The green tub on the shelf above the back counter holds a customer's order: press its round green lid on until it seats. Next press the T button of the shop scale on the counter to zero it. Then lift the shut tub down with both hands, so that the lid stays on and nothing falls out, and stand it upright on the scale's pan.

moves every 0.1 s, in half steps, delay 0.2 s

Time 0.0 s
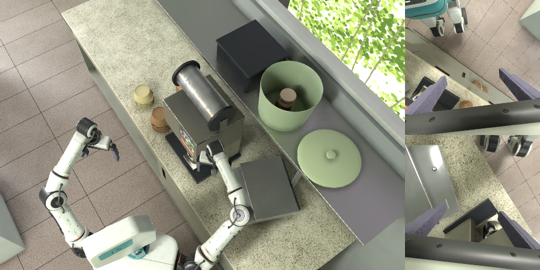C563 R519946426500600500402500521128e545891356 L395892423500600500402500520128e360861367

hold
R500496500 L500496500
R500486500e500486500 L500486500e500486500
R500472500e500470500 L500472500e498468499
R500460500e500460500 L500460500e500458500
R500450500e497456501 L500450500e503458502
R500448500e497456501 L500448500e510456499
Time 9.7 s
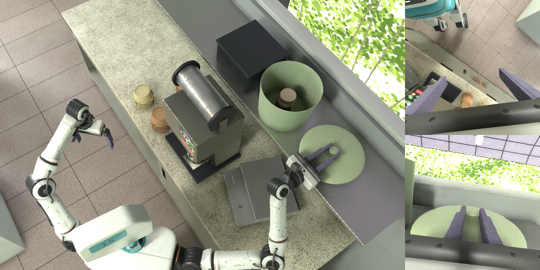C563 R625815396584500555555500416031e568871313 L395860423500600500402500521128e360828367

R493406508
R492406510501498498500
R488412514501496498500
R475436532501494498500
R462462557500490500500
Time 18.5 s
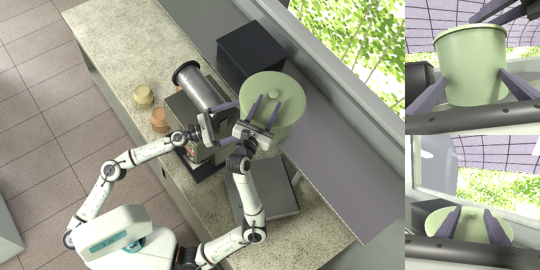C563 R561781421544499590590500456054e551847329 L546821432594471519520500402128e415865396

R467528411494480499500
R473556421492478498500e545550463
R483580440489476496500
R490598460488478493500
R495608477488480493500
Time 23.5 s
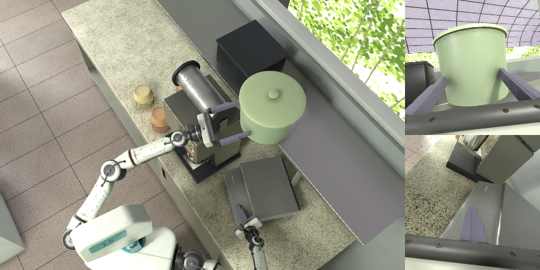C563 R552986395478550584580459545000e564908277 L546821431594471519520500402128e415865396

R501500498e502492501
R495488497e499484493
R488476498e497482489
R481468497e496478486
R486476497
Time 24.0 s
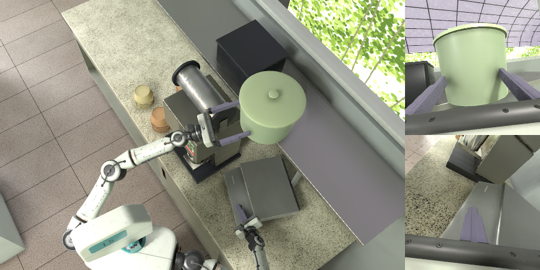C563 R551983395479550584580459545000e564905278 L546821432594471519520500402128e415865396

hold
hold
hold
R510476499504500497540
R519450499505498496540
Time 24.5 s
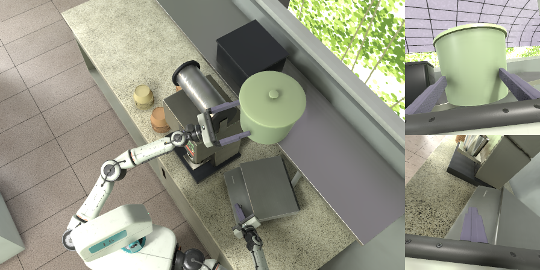C563 R549980394479550584580459545000e564902277 L546821432594471519520500402128e415865396

R523424499506496494540
R525404500508496493540
R521396503510496494540
R514392503510496494527
R509392505510496494500
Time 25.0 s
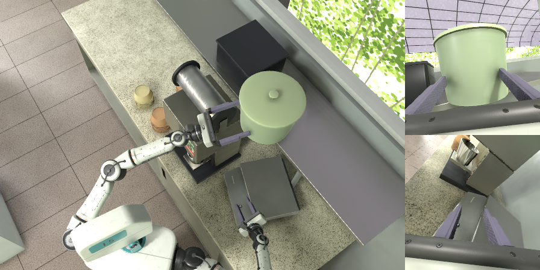C563 R555959394479546586576452544073e561890272 L546821432594471519520500402128e415865396

R504392505510496494500
R502390505510496494500
R500390504511496492500
R498392503511496492500e473462483
R499392502510498494500e472464485
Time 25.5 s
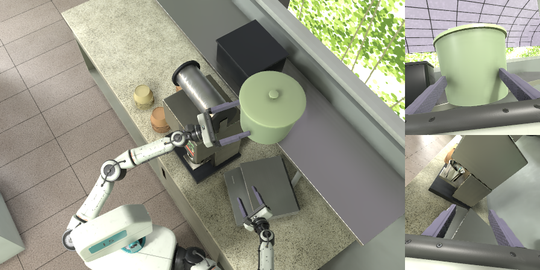C563 R557929395478540589571444542079e554877266 L546821432594471519520500402128e415865396

R499392502509498496500e474470485
R500392500512498495500e476474486
R503392499512500495500e476476486
R504392500510500494500
R507394499510500494500
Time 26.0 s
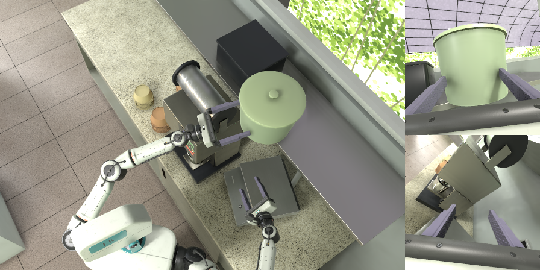C563 R556899395479533592567436538079e546867262 L546821431594471519520500402128e415865396

R510394499510500494500
R514394496510500494500
R516394495510502494500e486476504
R521396495511502492500e488474509
R524396497509502491500e500486512
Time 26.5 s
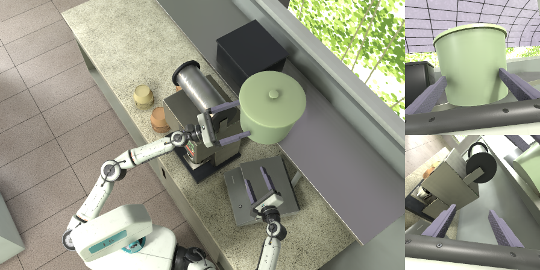C563 R559869394482527595563429532079e542861262 L546821431594471519520500402128e415865396

R531396497509504491500e512494516
R539400499511504492500e512488520
R544402499512506491500
R549404502510506490500 L499500502
R558408507509506487500
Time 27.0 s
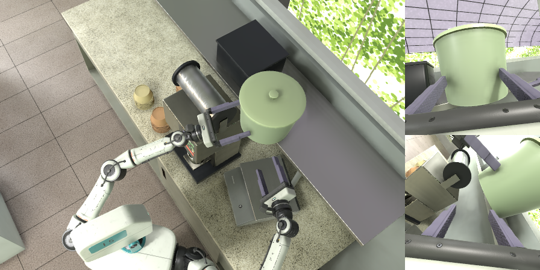C563 R569841393487520597558422523079e543856267 L546821431594471519520500402128e415865396

R565414515511508483500
R569422524512510482500
R573428533512510479500e517476564
R572442551512510475500e518478574
R568458572512510470500e522486581
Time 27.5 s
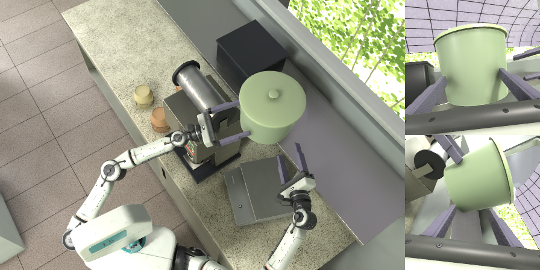C563 R587818398496512599545412513079e548849283 L546821432594471519520500402128e415865396

R557476587513510468500e523494579
R542490597511510467500
R524502600509508466500
R509512599508506470500
R495514579506504481500
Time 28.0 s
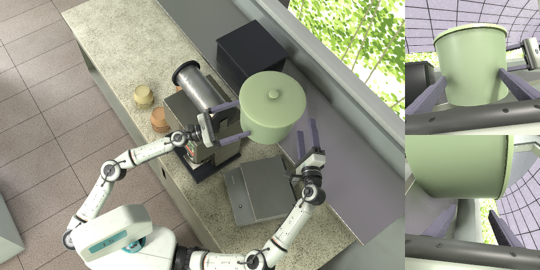C563 R600812422506503600518402502079e553847305 L546821432594471519520500402128e415865396

R482510554503502490500
R474506534
R471506523
R468506512
R465506506
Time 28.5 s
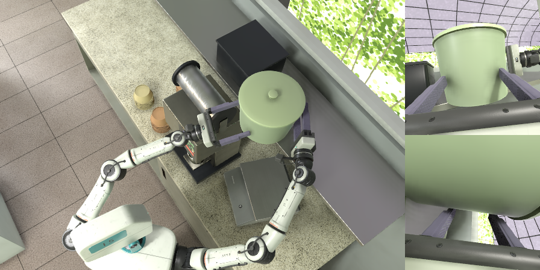C563 R596814436509499600509400499079e553847312 L545821432594471519520500402128e415865396

R461504504
R460506505
hold
R466506504
hold
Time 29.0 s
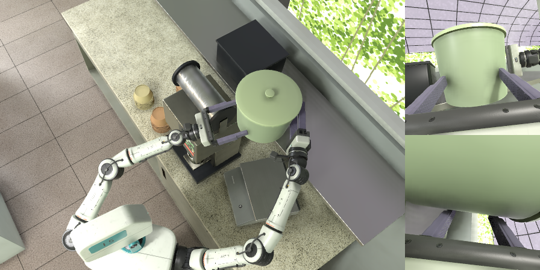C563 R594814437512499599508400498079e551845310 L543821432594471519520500402128e412865397

hold
R463500500 L514494492
R456496496 L509488487
R447488489 L500480479
R438482480 L490474472498500499500
R427482471 L480474462499500502500
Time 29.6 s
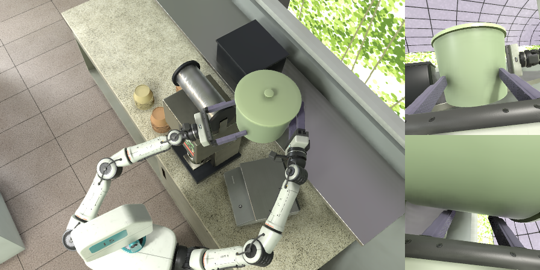C563 R592813436513499599508400498079e550844308 L542820431594472519520501402128e409862397

R418484462 L472476452498500503500
R408488451e464482432 L461480442498502503500
R399492442498490499500e462488424 L453484435497502505500
R397506438497492501500e475508417 L451498432496502507500
R402526437e486524414 L455516432497504510500
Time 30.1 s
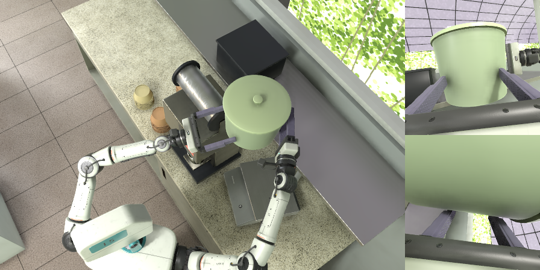C563 R578809424513499599508400498079e542839294 L528816419595477520521501402128e391848394

R415550444e493534418 L468542441497504510500
R427572455 L480564450498504508500e466504508
R441588467 L494580462498504508500e482522524
R454598477497490501500 L505586471496504507500
R464604482 L515592476496504507500
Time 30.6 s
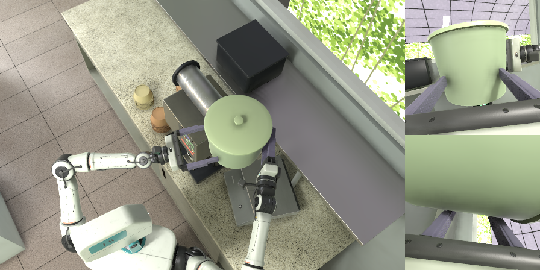C563 R565822410514499599507400497079e536844274 L514830406597487520520501402128e374842391

R471604486 L522592480496506507500
R477604492499490502500 L527594488498506508500
R481604497 L531596490498504508500
R487604499 L536598493497504510500
R490604501498490499500 L540596494497506510500
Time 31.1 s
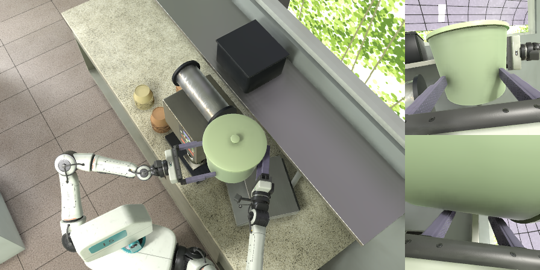C563 R565849406515499599509400498079e540854266 L515856402598494519520501402128e375853400

R494602506 L544594499497506510500
R498602508 L546592500497504510500
R501600510499490502500 L549590502497504510500
R505600512499492502500 L552588506497504510500
R507596516 L554588509497504510500
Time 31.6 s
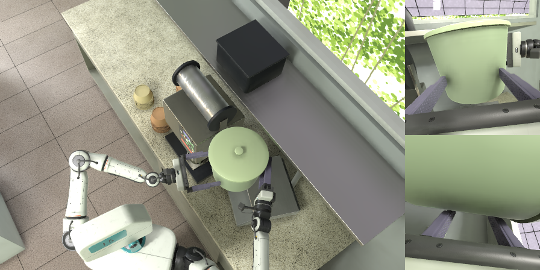C563 R573875407516499599508400498079e551870266 L522882403598501518518500402128e383867407

R510592519 L556584510497504510500
R510586519499492502500e533608511 L556576510497504510500
R507578520 L552568508498504508500
R503568520 L548560508499502506500
R501562519 L546554507499502506500
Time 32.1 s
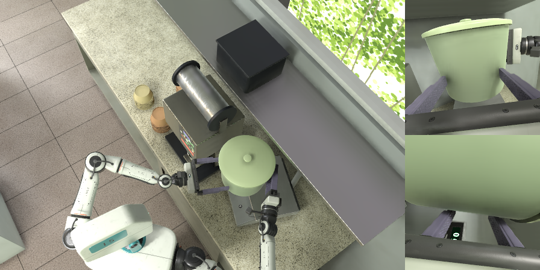C563 R584898409517499599508400498079e560893269 L533905407598510516516500401128e395881410

R501560519499492502500 L546552507499502506500
R500560521 L545552509499502506500
R500560521497492501500 L545554509497502505500
R503560520 L546554507497502505500
R507568520500492500500 L551562507499502506500
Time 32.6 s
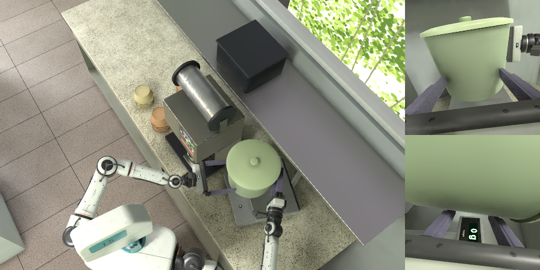C563 R593914413518499598508400498079e560917274 L542922411598516515515500401128e404891409

R512576520 L556570510501502507500
R509578521499492502500 L551570510499502506500
R501574519499492502500e453604556 L544566506500502504500
R488558514e450594553 L534550501501502503500
R476544510e465556533 L521532496
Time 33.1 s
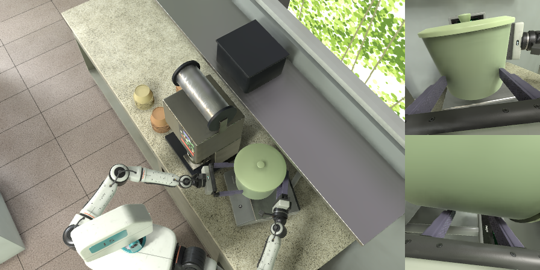C563 R603933416519499598507400498079e552943286 L552941415597522513514500401128e414906404

R470524509e483524514 L516514493
Re493510505
hold
hold
hold
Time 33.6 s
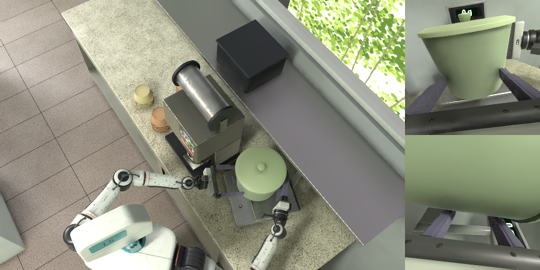C563 R604939417519499598507400498079e547951290 L553947415596523514514500401128e415910403

R469508506e499508502 L516498493e514508492
R471522507e499522502 L516514493e514522492
R471540507e496538503 L516530493e514538492
R471550507e494546503 L516540493e513550489
R471548507e495544504 L516538493e513550489
R471542507e498542503 L516532493e514542492
